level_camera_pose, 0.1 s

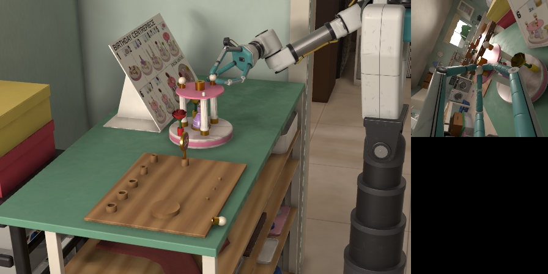R 11 641 1925, -60 12 -79, 10 99 8, 17, tips 0 -15 199, 13 7 199, -13 8 198. Camera 813, -1 40 92, 100 2 0
R503660731440512421510599508017t500500500i500500500m500500500

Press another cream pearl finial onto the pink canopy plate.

R503661731440513421511599508002t500516494i480489491m521488490
